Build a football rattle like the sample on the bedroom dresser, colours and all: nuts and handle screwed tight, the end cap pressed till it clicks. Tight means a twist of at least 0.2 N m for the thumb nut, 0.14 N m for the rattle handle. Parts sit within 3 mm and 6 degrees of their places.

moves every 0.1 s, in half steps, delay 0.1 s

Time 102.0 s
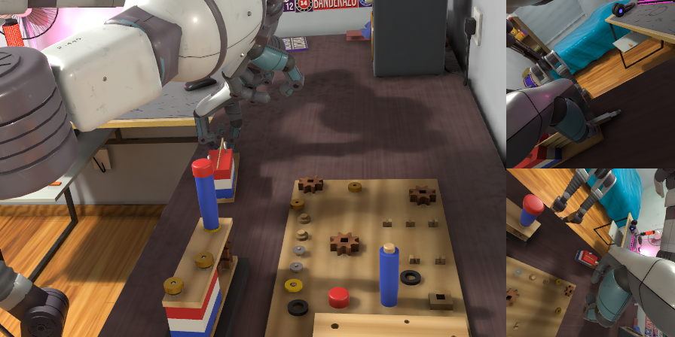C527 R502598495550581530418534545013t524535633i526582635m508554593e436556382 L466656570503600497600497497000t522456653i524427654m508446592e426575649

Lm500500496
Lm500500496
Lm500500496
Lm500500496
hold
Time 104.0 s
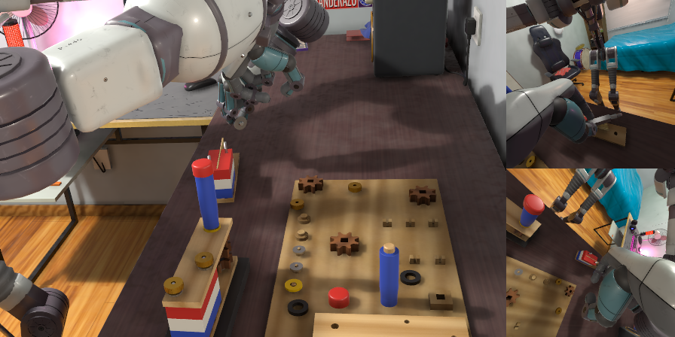C527 R502598495550581530418534545013t524535633i526582635m508554593e436556382 L479630552474594521578508563000t521455652i524428654m509445579e441566634

L559474431513420538500e523514457
L558476433507422539500e513522471
L558476437503422540500e502524487
L556476438497422539500e490540504
L555478440490422538500e474574517
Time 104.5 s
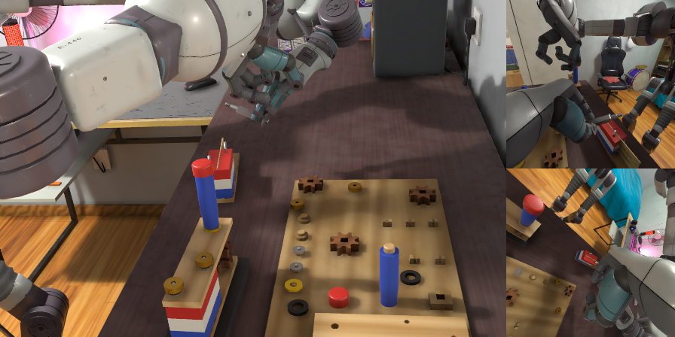C527 R502598495550581530418534545013t524535633i526582635m508554593e436555382 L493622534436577498517517597000t521455652i524428654m509445579e447570623

L551478441482422538500e458598527
L549478445478424536500t504485495e445606534
L547478443471424531500e437608535
L545480442468424528500e431598538
L543484440465424522500e429588536
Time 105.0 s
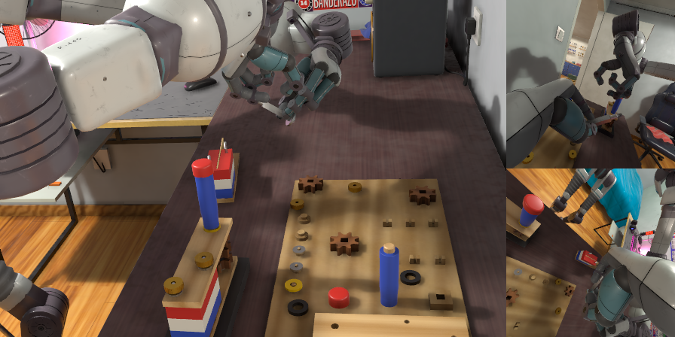C527 R502598496550581530418534545013t524535633i526582635m508554593e436556382 L506615516435551444450527582000t521455652i524428654m509445579e438591627

L539492443464430516500e433586526
L525520459471448511500e442590504
L516540477483468505500e453582488
L507534491492484501500e469554487
Le485526494
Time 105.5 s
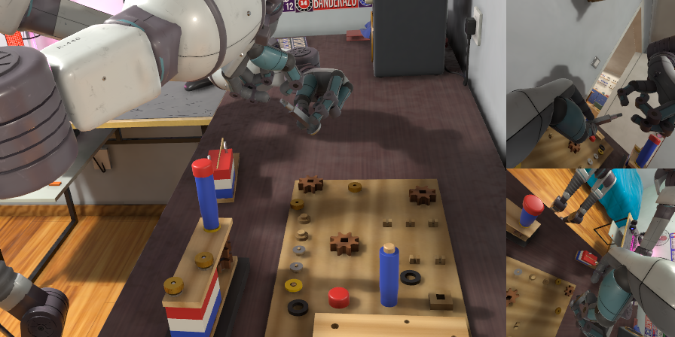C527 R502598495550581530418534545013t524535633i526582635m508554593e436556382 L514616504461529412419534547000t521455652i524428654m509445579e425610630

hold
hold
hold
Lt505485495i502513496
hold
